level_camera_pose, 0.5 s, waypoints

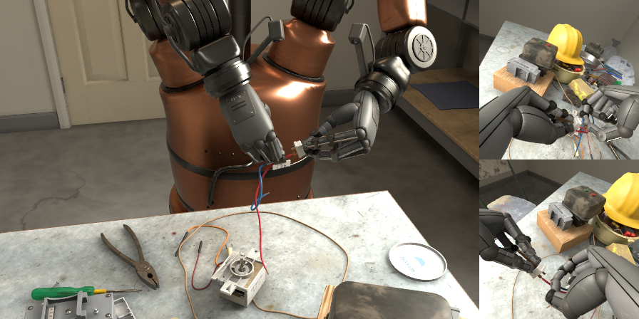R 55 351 597, 45 84 29, 15 25 -96, 0, tips 14 33 90, 16 44 92, 5 38 52, -8 36 47. L 98 338 601, -91 40 -11, -23 -24 94, 0, tips 13 -33 104, 20 -42 106, 6 -42 105, -8 -36 48. Camera 519, 0 51 86, 100 0 0
R514588399545584529515525404000t500500500i500500500m500500500r500500500 L525584400409540489477476594000t500500500i500500500m500500500r500500500

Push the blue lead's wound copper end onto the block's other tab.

Rt501506497i501495497 Lt501493498i500501499m499504498
